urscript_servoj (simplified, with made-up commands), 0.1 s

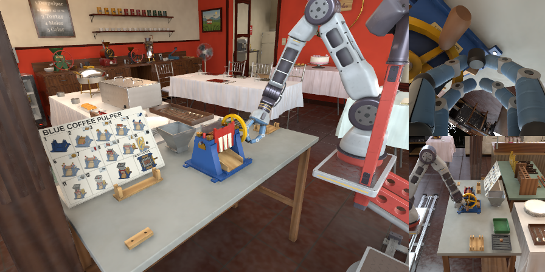R joints -5 26 132 72 38 76, 710 185 96, 6 59 -81, -69 -56 -46, 18, tips 19 -17 147, 18 17 146, -18 11 144, -18 -8 144. Torso joints 369. Base. Camera 108 1061 550, 67 -64 -38, -70 -71 -3
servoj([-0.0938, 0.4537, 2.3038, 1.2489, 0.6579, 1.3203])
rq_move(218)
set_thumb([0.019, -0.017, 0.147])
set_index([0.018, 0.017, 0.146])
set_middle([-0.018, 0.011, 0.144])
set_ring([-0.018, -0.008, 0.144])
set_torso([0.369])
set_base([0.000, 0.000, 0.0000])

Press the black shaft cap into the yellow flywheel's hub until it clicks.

servoj([-0.0342, 0.4727, 2.2785, 1.2445, 0.7549, 0.9316])
rq_move(249)
set_thumb([0.019, -0.012, 0.145])
set_index([0.018, 0.009, 0.144])
set_middle([-0.018, 0.009, 0.144])
set_base([0.000, 0.000, -0.0003])
